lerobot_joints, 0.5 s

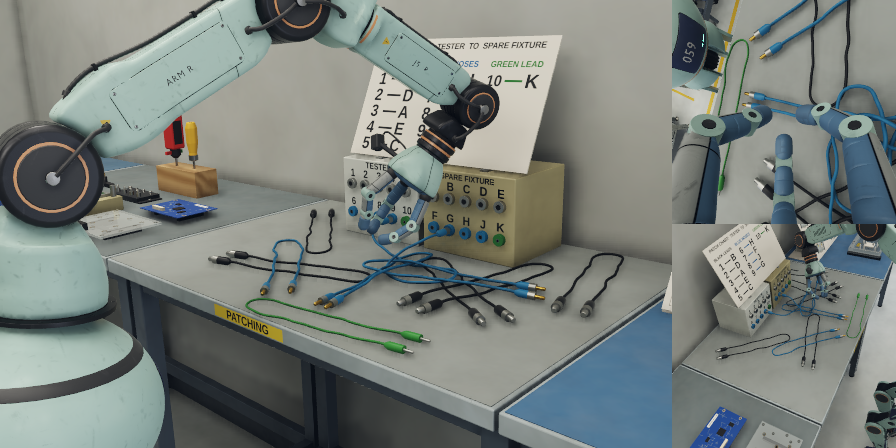R joints 16 47 68 15 94 -4, 464 -79 101, -49 38 -78, 80 -17 -58, 27, tips 0 -21 146, 18 11 147, -19 11 147. Torso joints 272. Base. Camera -370 -846 415, 67 69 -26, 71 -70 -4
{"j1.pos": 16.2, "j2.pos": 46.9, "j3.pos": 68.1, "j4.pos": 15.3, "j5.pos": 93.9, "j6.pos": -3.8, "grip.pos": 19, "thumb_x.pos": 0.0, "thumb_y.pos": -21.3, "thumb_z.pos": 146.2, "index_x.pos": 18.4, "index_y.pos": 10.8, "index_z.pos": 146.7, "middle_x.pos": -19.0, "middle_y.pos": 11.0, "middle_z.pos": 147.0, "t1.pos": 272.0, "forward.pos": 0.0, "left.pos": 0.0, "turn_left.pos": 0.0}

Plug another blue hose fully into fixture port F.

{"j1.pos": 6.3, "j2.pos": 52.7, "j3.pos": 63.5, "j4.pos": -6.1, "j5.pos": 103.2, "j6.pos": -10.2, "grip.pos": 19, "thumb_x.pos": 0.0, "thumb_y.pos": -22.2, "thumb_z.pos": 146.2, "index_x.pos": 18.9, "index_y.pos": 10.4, "index_z.pos": 146.6, "middle_x.pos": -18.9, "middle_y.pos": 11.0, "middle_z.pos": 147.1, "t1.pos": 272.0, "forward.pos": 0.1, "left.pos": 0.0, "turn_left.pos": 0.0}
